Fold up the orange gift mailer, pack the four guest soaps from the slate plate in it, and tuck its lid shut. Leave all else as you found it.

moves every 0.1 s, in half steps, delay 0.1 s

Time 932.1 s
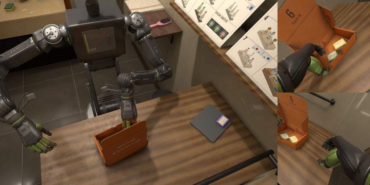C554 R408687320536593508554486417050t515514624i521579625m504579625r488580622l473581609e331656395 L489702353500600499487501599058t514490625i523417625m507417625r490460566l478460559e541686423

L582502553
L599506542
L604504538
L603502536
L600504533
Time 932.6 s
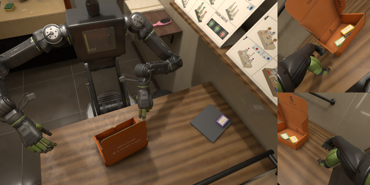C554 R408687320536593508554486417050t515514624i521579625m504579625r488580622l473581609e331656395 L511703368500600500487500599058t514490625i523417625m507417625r490460566l479461560e558684442

L599504527500496500500
L600504522501494502500
L601504520501494502500e535456570
L602504517500492500500e530454563
L603504514499490498500
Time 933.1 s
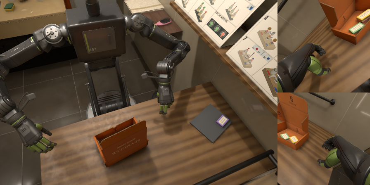C554 R408687320536593508554486417050t515514624i521579625m504579625r488580622l473581609e331656395 L538704375499600500484500599058t514490625i523417625m507417625r490460566l479461560e570675464

L601506511500488500500
L604506507500486500500
L605506503500484500500
L606506500500482500500
L604506497499482498500
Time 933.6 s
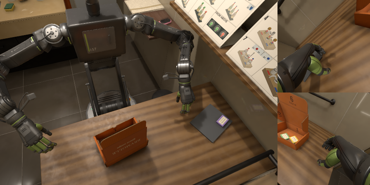C554 R408687320536593508554486417050t515514624i521579625m504579625r488580622l473581609e331656395 L566706377500600500472500596058t514490625i523417625m507417625r490460566l479461560e574666475

L605504494499480498500
L607506491499478498500i500499500m500499500
L607506487499478498500
L607506482499476498500t501501499
L608506478499474498500
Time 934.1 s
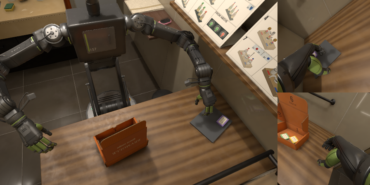C554 R408687320536593508554486417050t515514624i521579625m504579625r488580622l473581609e331656395 L596708375500600500455500589058t514490625i523417625m507416625r490460566l479461560e574667472

L609508475499474498500t500501500
L607506472499474498500
L598506471499474498500
L559502480501484497500
hold
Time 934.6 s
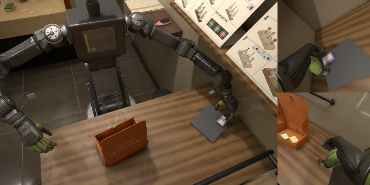C554 R408687320536593508554486417050t515514624i521579625m504579625r488580622l473581609e331656395 L625710369499600500434499576060t515491625i523416625m507416625r490460566l479461560e570668452

hold
hold
L499498503
hold
hold
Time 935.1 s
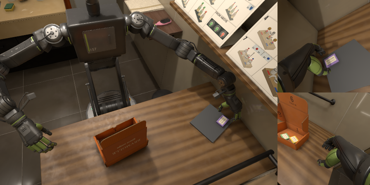C554 R408687320536593508554486417050t515514624i521579625m504579625r488580622l473581609e331656395 L627710368500600500433500574059t515491625i523416625m507416625r490460566l479461560e570667449

hold
L496496502
L496496500
hold
L498496501
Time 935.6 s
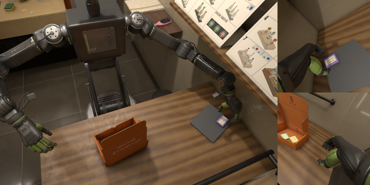C554 R408687320536593508554486417050t515514624i521579625m504579625r488580622l473581609e331656395 L627711368500600500433500574059t515491625i523416625m507416625r490460566l479461560e570667449

hold
hold
L502524495
L504550490
L501554491
L501540497
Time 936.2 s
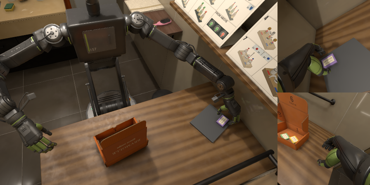C554 R408687320536593508554486417050t515514624i521579625m504579625r488580622l473581609e331656395 L628717366500600500433500574059t515491625i523416625m507416625r490460566l479461560e568668446

L499530503
L499520503
L499510503
L499504503500498500500
Li500499500
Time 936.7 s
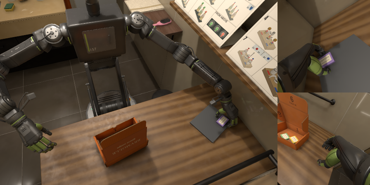C554 R408687320536593508554486417050t515514624i521579625m504579625r488580622l473581609e331656395 L628723366500600500433500574059t515490625i523416625m507416625r490460566l479461560e567671445

L499504503t500495500i500506500m500505501
Lt501489500i500512500m500512501
Li500512500
Lt500489500i500505500m500512500
Lt500502500m500506500
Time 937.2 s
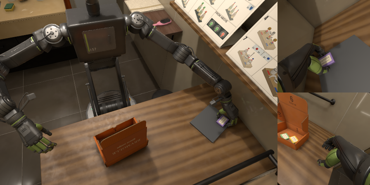C554 R408687320536593508554486417050t515514624i521579625m504579625r488580622l473581609e331656395 L628723365501600499432501574042t515483625i524426626m507425626r490460566l479461560e567671445

Lt500498499i500502499m500501499
Lt500493498i500505499m499503498r500500498l500500498
Lt501486498i500506499m499505498r500500497
Lt501486498l501500497
L499498503i499507499m500505499r500500497
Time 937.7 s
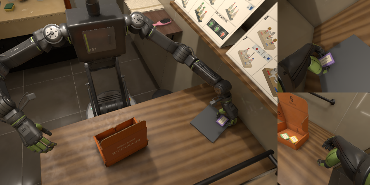C554 R408687320536593508554486417050t515514624i521579625m504579625r488580622l473581609e331656395 L628723366500600500432500574040t515482624i524427625m506427625r490460564l479461558e567671445

L499488503m500506499r500500497l501499497
L499468503r500500497
L494450502t501487498r500500497l500500498
L467436503r500500497l500500498e516486530
L437432504
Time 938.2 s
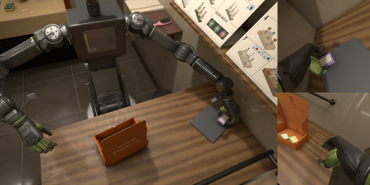C554 R408687320536593508554486417050t515514624i521579625m504579625r488580622l473581609e331656395 L627716366500600500432500573039t515482624i524428625m506427625r490460560l479460554e568669446

L417452508500504500500r500499498l500499498
L409474509501506502500
L403486511501510502500
L399488513501514502500r499499499l500499499
L396488514501518502500
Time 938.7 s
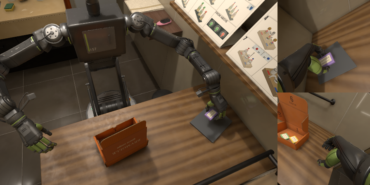C554 R408687320536593508554486417050t515514624i521579625m504579625r488580622l473581609e331656395 L604707367501600500437501577039t515482624i524428625m506427625r490459557l479459552e571669459

L392490516501522502500
L388492517501524502500r500499499
L386492516499526503500e503498518
L387492513501528502500e502498510
L384494512501528502500
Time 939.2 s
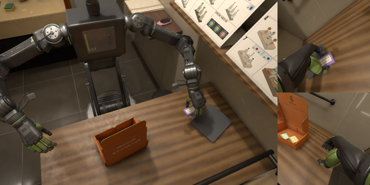C554 R408687320536593508554486417050t515514624i521579625m504579625r488580622l473581609e331656395 L574705370501600500454501589039t515482624i524428625m506427625r490458556l478459551e572670467

L385492510501526502500
L385494510501526502500
L386494505500524500500
L386494501498522501500
L390492495498520501500
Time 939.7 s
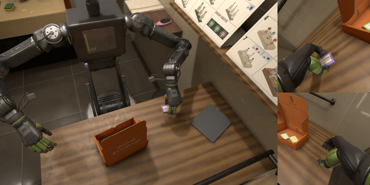C554 R408687320536593508554486417050t515514624i521579625m504579625r488580622l473581609e331656395 L543704372501600500477500597039t515482624i524428625m506427625r490458556l478459551e570674464

L393494492501516502500
L395494486501510502500
L397494481500506500500
L397494475500504500500
L397494468e438518411
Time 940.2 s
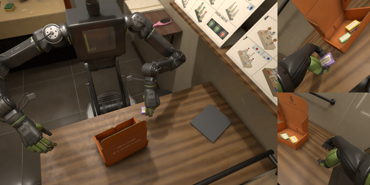C554 R408687320536593508554486417050t515514624i521579625m504579625r488580622l473581609e331656395 L514703368500600500487500599039t515482624i524428625m506427625r490458556l478459551e561682447

L398494466e434512412
L404494461e431508420
L423496449
L446500436
L472504414
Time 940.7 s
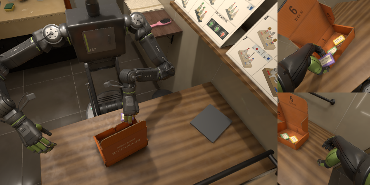C554 R408687320536593508554486417050t515514624i521579625m504579625r488580622l473581609e331656395 L489702355500600500488500599039t515482624i524428625m506427625r490458556l478459551e543685424

L491506404
L502504436
hold
hold
hold
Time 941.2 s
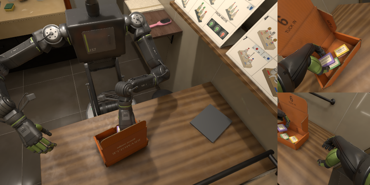C554 R408687320536593508554486417050t515514624i521579625m504579625r488580622l473581609e331656395 L487704339500600501488499599039t515482624i524428625m506427625r490458556l478459551e534682415

hold
hold
hold
Lt500487498
L503498503
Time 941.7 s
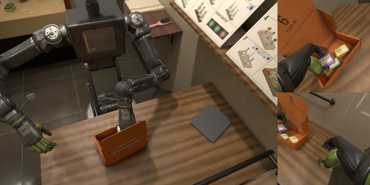C554 R408687320536593508554486417050t515514624i521579625m504579625r488580622l473581609e331656395 L487704339500600500488500599039t515482624i524428625m506427625r490458556l478459551e534682415

hold
L503498503
hold
hold
hold
L502536499
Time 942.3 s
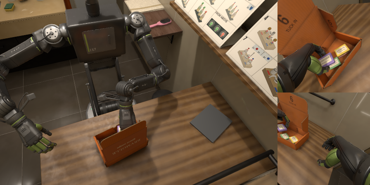C554 R408687320536593508554486417050t515514624i521579625m504579625r488580622l473581609e331656395 L488704340500600500488500599039t514482624i524428625m506427625r490458556l478459551e535682416

L503572497
L504576498
L504554498e499516513
L502538499
L502526499t501490498i499506499m500504499
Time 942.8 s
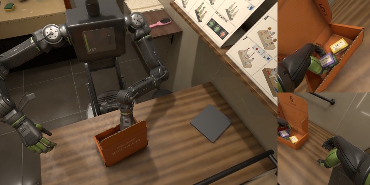C554 R408687320536593508554486417050t515514624i521579625m504579625r488580622l473581609e331656395 L488719338500600500488500599039t514482624i524428625m506427625r490458556l478459551e534688420

L501514502t500497500i500502500m500501500
Lt500501500i500499500m500499500
Lt500503500i500496500m500497500
Lt500505500i500495500m500495500
Lt500508500i500491500m500491500r500500503l500500503
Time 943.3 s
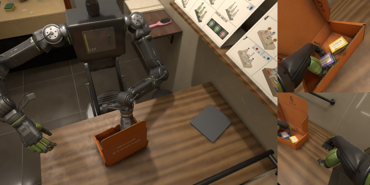C554 R408687320536593508554486417050t515514624i521579625m504579625r488580622l473581609e331656395 L488722338500600500488500599044t514485624i523425625m506425625r490458556l478459551e534689420

Lt501504500r500501504l500501503
Lm500496500r500500505l501502506
Lr500501505
Lr500500503l500500503
L501492502r500500502l500500502
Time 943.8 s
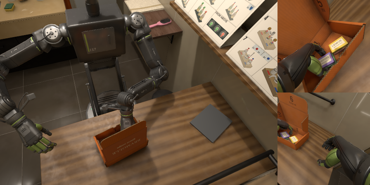C554 R408687320536593508554486417050t515514624i521579625m504579625r488580622l473581609e331656395 L488722338500600500488500599057t515490624i524417625m506417625r490459563l479461557e534689421

L501468502500498500500r500500502
L500440504498496501500t500499500
L494420513498484505500l500500501
L491414525497474510500r500501501
L492430540499476509500
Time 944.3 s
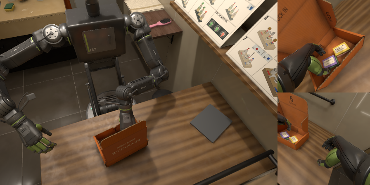C554 R408687320536593508554486417050t515514624i521579625m504579625r488580622l473581609e331656395 L487709340497600499480500598057t515489624i524417625m506417625r490459565l478461559e534686418

R505490502t500501500i500499500r500499500l500499500 L498452555500482506500r500501501e508496503
R523460499499502498500t500506500i500497500m500498500 L520474572
R545426495500504496500t500501500i500500501m500499500r500498500l499498500 L542490582
R561412495500504494500t500505500i500498500m500498500r500498500 L546500570496498502500
R565412495498504494500t500499500i500499500m500499500r500497500l500498500 L538504551491496506500
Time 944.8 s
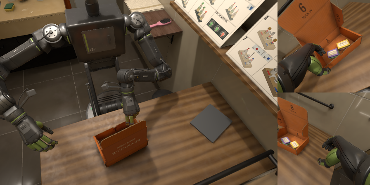C554 R414677319538592507553485416046t515517624i521578626m504578625r488579622l473580609e333656391 L491700356493600497469501595056t515489624i524417625m506417625r490460566l478460559e539687423

R565420495498504494500t500504500i500497500m500499500r500498500 L530508537485492510500
R567426495498504494500t500499500i500499500r500498500l500498500 L526512533479488513500
R574438496498504494500t500504500i500497500m500498500 L522514528473488513500
R578450496498502494500t500501500i500498500m500497500r500498500l500498500 L518516523469488515500
R581466497498502494500t500504500i500497500m500499500 L511518517467488515500
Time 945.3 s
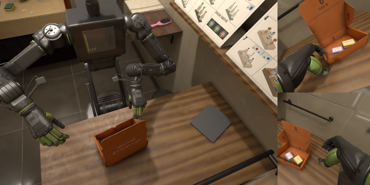C554 R433658317543590504549481415040t515520624i521575626m504576625r488576622l472577609e346655378 L498703364485596477460515590056t515489624i524417625m506417625r490460566l478460559e548693440

R584478499496500495500t499500500i500499500m500498500r500498500l500498500 L507516512468490513500
R585484498496500495500l500499500 L503510507481494506500
R590488498496500495500i500499500m500499500r500498500l500499500
R595492500496500495500t500505499i500497499l500499500e565494469
R598494501494500496500t500501500i500499500l500498500 Le506496498
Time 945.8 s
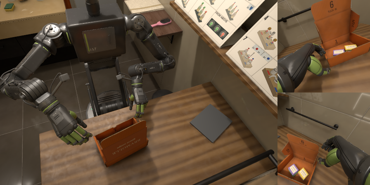C554 R457653315547588502548477415037t515521624i521572626m504574625r488573622l473575609e362654368 L499706366480589459453528584056t515489624i524417625m506417625r490460566l478460559e550698455

R600494503494500496500t501504500i500497500m500498500r500499500
R597494504494500496500t500498500i500501500m500499500
R561496506t500499500m500498500
R519496503i500501500
hold
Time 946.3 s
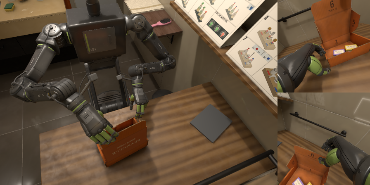C554 R479652315549587499547472416034t515522624i521572625m504572625r488572622l473574609e380653362 L499706366480589459453528584056t515489624i524417625m506417625r490460566l478460559e550698454

hold
hold
R501498502
hold
Re518526501
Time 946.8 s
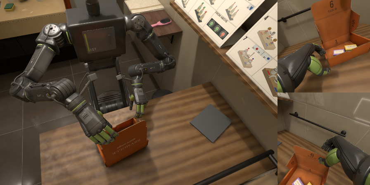C554 R478652315549587499547472416034t515522624i521571625m504571625r488572622l473574609e380653362 L499706366480589460453528584056t515489624i524417625m506417625r490460566l478460559e550698454

Re534546504
Re542554507
Re546546507
R499500503e549546510
Re557546513
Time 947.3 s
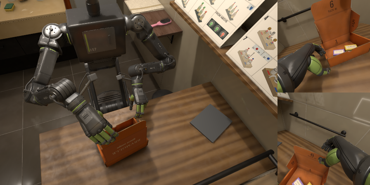C554 R478652315549587499547472416034t515522624i521571625m504571625r488572622l473574609e388663364 L499706366480589460453528584056t515489624i524417625m506417625r490460566l478460559e550698454

Re558542515
Re559536517
R499500503e557530518
Re537516511
hold
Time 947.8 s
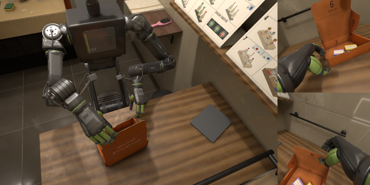C554 R478652315549587499547472416034t515522624i521571625m504571625r488572622l473574609e403674368 L499706366480589460453528584056t515489624i524417625m506417625r490460566l478460559e550698454

R496496502500500500500
hold
hold
R499514498494500496500t500501500r500498500l500498500e483516507 L497526503
R500532496486502493500t501505500i500497500m500499500r500496500l500496500e464532512 L495552504
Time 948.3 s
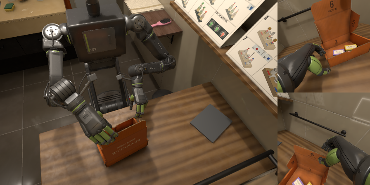C554 R478652315550587498547471417034t515522624i521571625m504571625r488572622l473574609e404675368 L499706366480589459453528584056t515489624i524417625m506417625r490460566l478460559e550698454

R498542494484502492500t500504500i500496500m500496500e465542521 L497548503
R496538495485500491500i500498500m500498500e477542524 L497534503i500501500
R498526496491500495500i500498500m500497500e489528515 L499530503i499505501
Rt500504500i500498500m500499500 L500528500507500501500i498507501
Rt500499500i501500500m499500500 Li497509501
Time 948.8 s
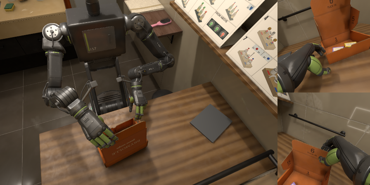C554 R478661314555583488544459420026t515526624i521568625m504568625r488568622l473570609e398684373 L499712367481587455453532583060t515489624i526411625m506417625r490460566l478460559e549700459

R500500496500500500500t500504499i500498499m500499499r500494500l500494500 Li497511501
Rt500504500i500495500m500495500r500495500l500495500 Li496512500
Rt500503500i500496500r500495500l500495500 Li496512500
Rt500502501i500497501r500495500l500494500 Li496513500
Rt500503500i500496500m500495500r500495500 Li496514500
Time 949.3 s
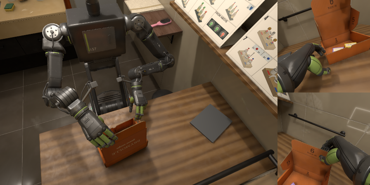C554 R478661314555583488544459420017t515531624i521563625m504563625r488562622l473564609e398684373 L499712366480587454453533582059t515489624i525413625m506417625r490460566l478460559e550700460

Rt500504500i500495500m500495500r500495500l500494500 Li496515500
Rt500505500i500494500m500495500r500495500l500494500 Li496516500
Ri500495500m500495500r500495500l500494500 Li496516500
Rt500504500i500494500m500495500r500495500l500495500 Li496517500
Rt500505500i500494500m500495500r500496500 Li496517499
